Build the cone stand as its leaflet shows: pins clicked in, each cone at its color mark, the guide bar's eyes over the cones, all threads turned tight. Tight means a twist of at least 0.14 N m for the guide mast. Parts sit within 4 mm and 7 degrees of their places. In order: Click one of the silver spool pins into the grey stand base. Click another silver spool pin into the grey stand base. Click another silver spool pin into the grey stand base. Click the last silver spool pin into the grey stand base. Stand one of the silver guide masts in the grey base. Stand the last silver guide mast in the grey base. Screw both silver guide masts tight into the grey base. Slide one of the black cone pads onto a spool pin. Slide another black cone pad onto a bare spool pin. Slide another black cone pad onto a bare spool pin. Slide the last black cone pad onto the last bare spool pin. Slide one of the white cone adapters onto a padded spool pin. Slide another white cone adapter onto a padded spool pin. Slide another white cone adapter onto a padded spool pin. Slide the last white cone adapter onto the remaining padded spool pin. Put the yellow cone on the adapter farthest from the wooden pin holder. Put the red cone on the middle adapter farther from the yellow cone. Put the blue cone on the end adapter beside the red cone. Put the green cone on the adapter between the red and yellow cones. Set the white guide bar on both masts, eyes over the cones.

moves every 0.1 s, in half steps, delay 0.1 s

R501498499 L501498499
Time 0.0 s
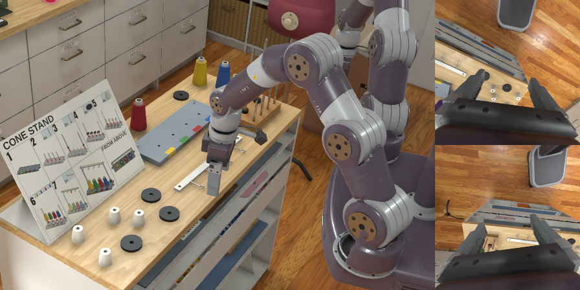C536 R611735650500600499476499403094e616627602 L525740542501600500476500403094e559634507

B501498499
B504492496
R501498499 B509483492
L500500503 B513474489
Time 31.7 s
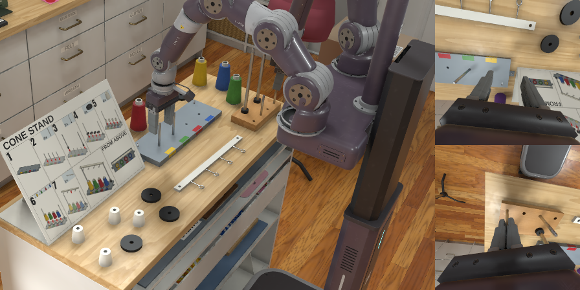C536 R581779728491600502480500402006e598656709 L484768636500600500441500420060e518653617

R501452480
R496464462
R493476437
R489486412
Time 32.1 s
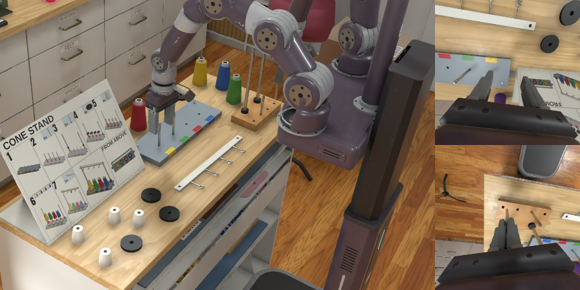C536 R580770723491600502480500402006e599648704 L484768636500600500441500420060e518653617

R486494397
R479500392
R460502398
R439504410
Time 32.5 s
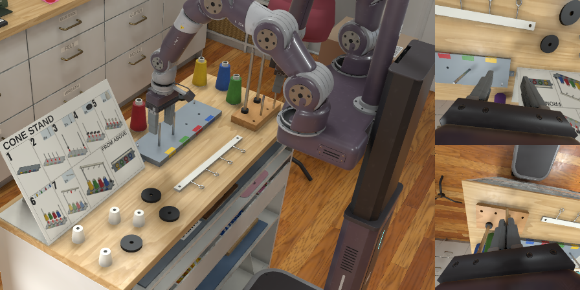C536 R577769702492600503480501402006e596644692 L484768636500600500441500420060e518653617

R418504431
R406504452 L500500500
R401504470
R406502483
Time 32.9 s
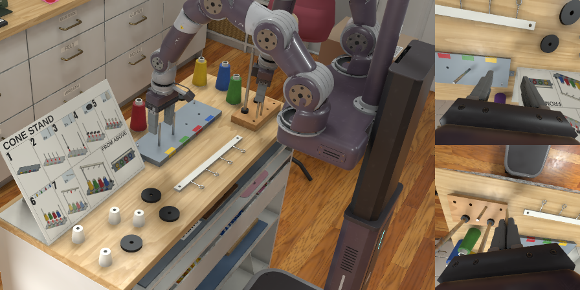C536 R559771689493600503480501402006e580645684 L483768636500600500441500420060e518653617

R422500491
R444500495
R458500500
R467500499499500502500
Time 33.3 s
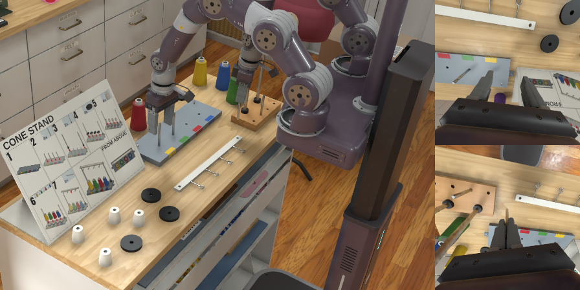C536 R545771688492600502480500402007e566646683 L483768636500600500441500420060e518653617

R470502499
R470500499
R464500500
R437500501503500499500
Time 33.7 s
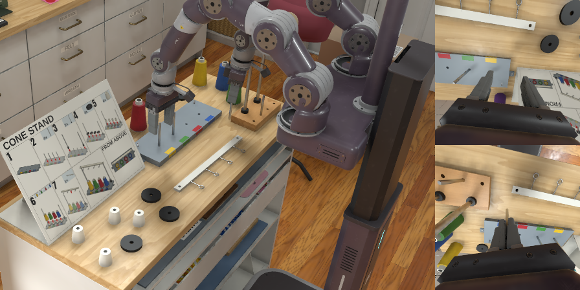C536 R538772687491600501480499402007e562647683 L484768636500600500441500420060e518653617

R410502498
R395504496
R395502496
R408502497
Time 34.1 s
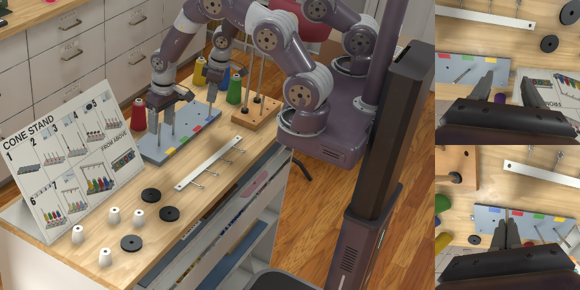C536 R519773687492600502480500402007e557653680 L484768636500600500441500420060e518653617

R423502498
R445500498
R465498499
R485498499
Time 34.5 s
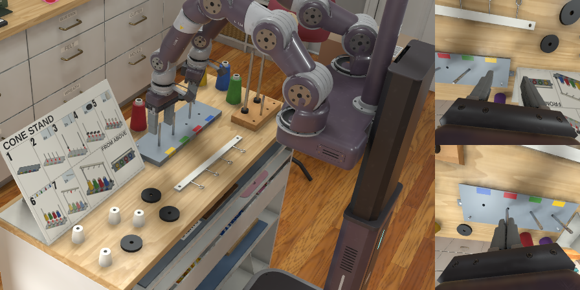C536 R504774686492600502480500402007e553661679 L484768636500600500441500420060e519653617

hold
R503498499
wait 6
R504498502
hold
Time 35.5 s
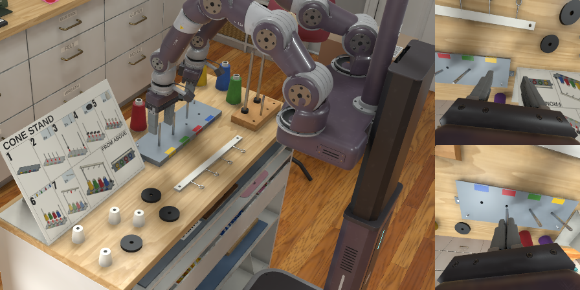C536 R502774686491600502480500402007e552663678 L484768636500600500441500420060e519653617

hold
hold
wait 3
R502510501
R502522501
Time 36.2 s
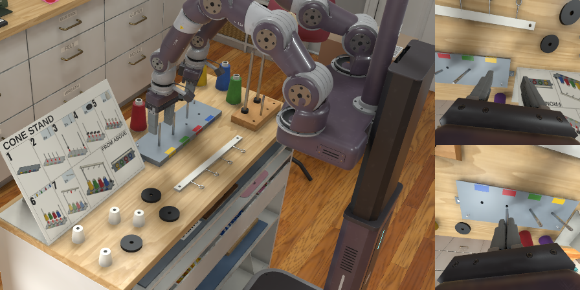C536 R502774687491600502480500402007e552663679 L484768636500600500441500420060e519653617

R504526502
R502524501499500502500
R503522499
R503516499
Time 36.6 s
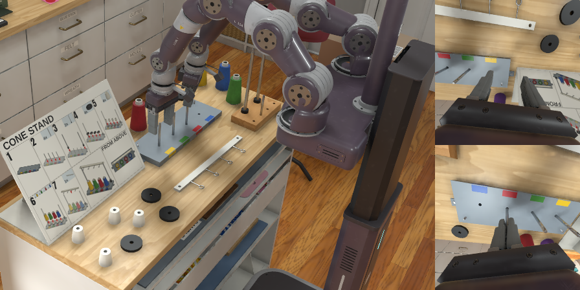C536 R502780687491600501480500402007e551667679 L484768636500600500441500420060e519653617

R503508499
hold
hold
hold
R502506501
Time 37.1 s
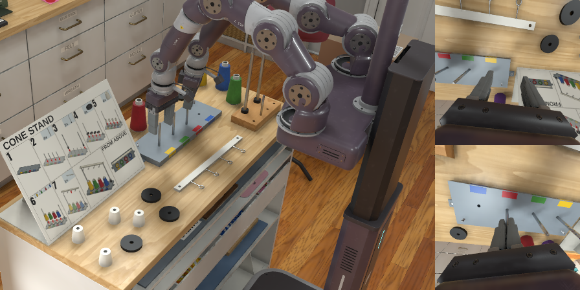C536 R502781687491600501480500402007e550668679 L484768636500600500441500420060e518653617

R502512501
R502514501
R503516499
R502518501
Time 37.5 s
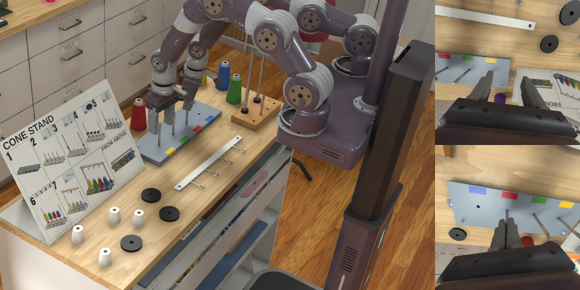C536 R503783687491600501480499402007e550670679 L484768636500600500441500420060e518653617

R502514501
hold
R504516502
hold
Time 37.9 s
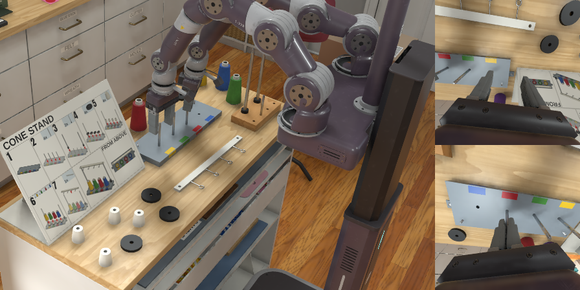C536 R502783687491600501480499402007e550671679 L484768636500600500441500420060e518653617

hold
R503508499
R504502500
R504498500
R504496500
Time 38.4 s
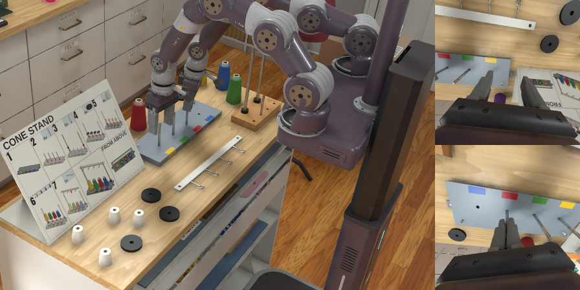C536 R502783687491600501480499402007e550670679 L483768636500600500441500420060e518653617

hold
hold
R502498501
R502500501501500498515
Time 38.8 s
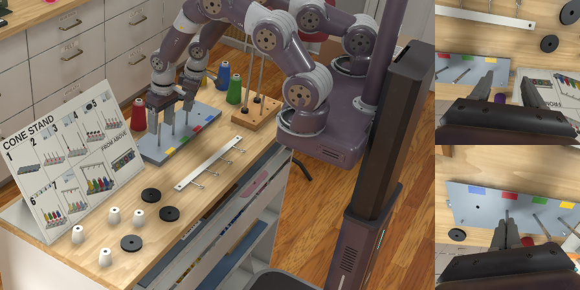C536 R503783687490600501480499402007e550670679 L483768636500600500441500420060e519653617

hold
R503500499500500500500
hold
R504496500
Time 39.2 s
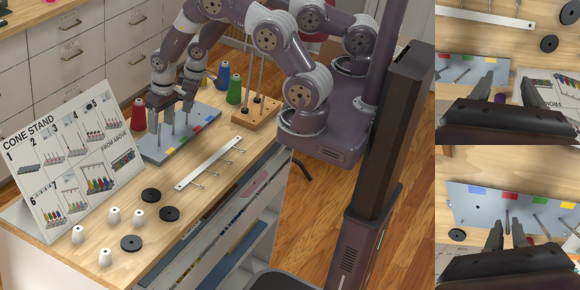C536 R502784687491600501480500402022e550670679 L484768636500600500441500420060e519653617

R504484500
R503468499
R502452501
R507444499
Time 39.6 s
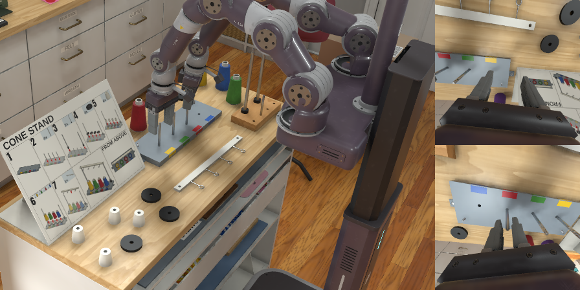C536 R502779687491600501480500402022e550668679 L484768636500600500441500420060e519653617

R522450495
R541464489
R567478481
R587486476500500500503
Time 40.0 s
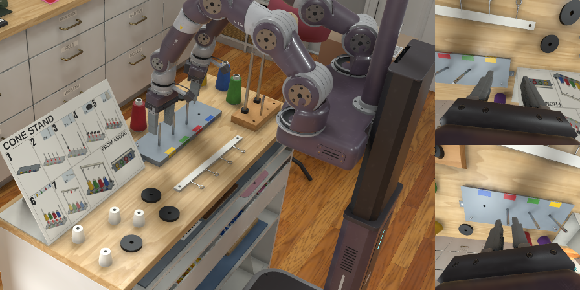C536 R508770685491600502480500402022e554658678 L484768636500600500441500420060e519653617

R603492472
R608496470499500497505
R610500471
R612502476501500498504
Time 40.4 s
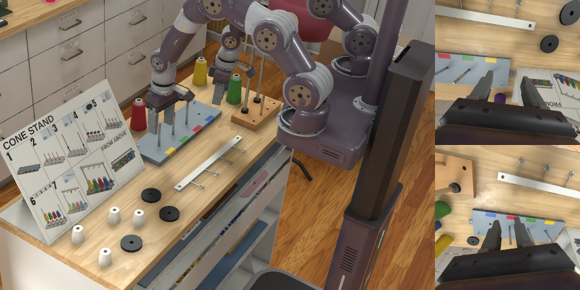C536 R529769679491600501480500402030e560647676 L484768636500600500441500420060e518653617

R613502488
R609502504
R602502532
R589502559
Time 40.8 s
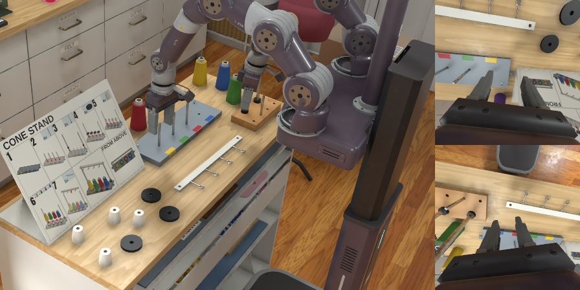C536 R552769679491600502480500402034e565642676 L484768636500600500441500420060e518653617

R571502583
R553502597501500498503
R534500594
R522498582
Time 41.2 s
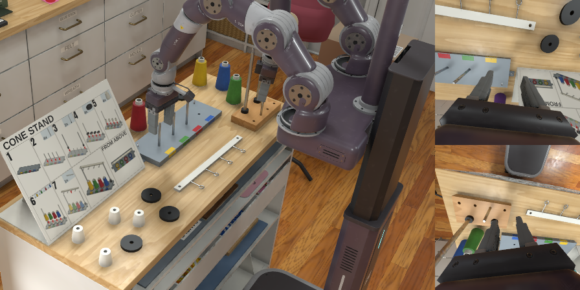C536 R565770696491600501480499402037e570642692 L484768636500600500441500420060e518653617

R511498559
R506498538e523502522 Le498502504
R503498521
hold
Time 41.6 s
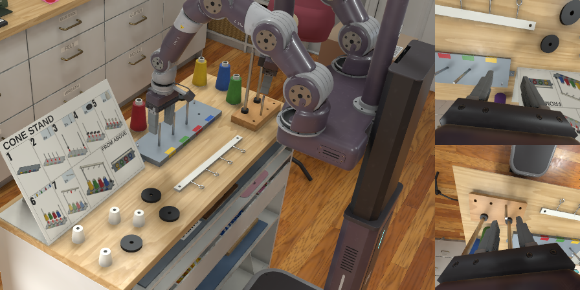C536 R568770706491600501480499402037e577643703 L484768636500600500441500420060e518653617

hold
hold
hold
hold
hold
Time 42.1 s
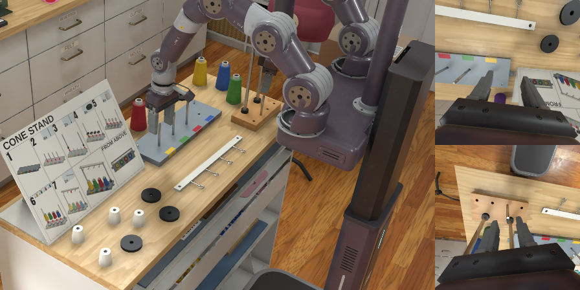C536 R567769707491600502480500402037e578642703 L484768636500600500441500420060e518653617

R501500498
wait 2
R501498498
hold
R501500498
R503510499
R504522497
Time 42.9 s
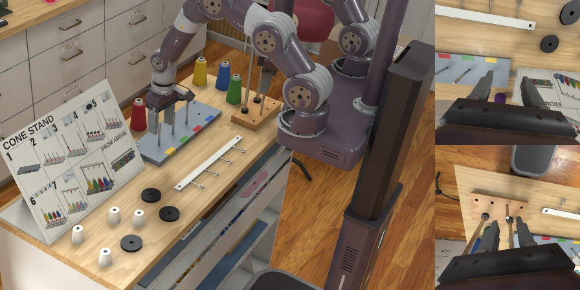C536 R567770707491600502480500402037e577643703 L484768636500600500441500420060e518653617

R502538496
R499546497
R501546498
R502536501
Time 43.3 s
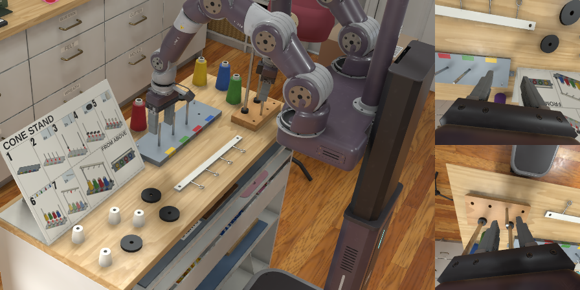C536 R567778707492600502480500402037e573650705 L484768636500600500441500420060e518653617

R503524499
R503514499
R501506498
hold
